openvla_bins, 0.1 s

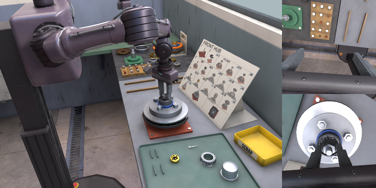R 105 1 1078, 8 86 50, -66 -34 68, 33. L -80 -414 1443, 7 86 50, 21 48 -85, 110. Base. Camera 705, -7 -86 -50

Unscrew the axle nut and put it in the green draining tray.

127 128 128 128 128 128 34 128 128 128 128 128 128 255 128 128 128
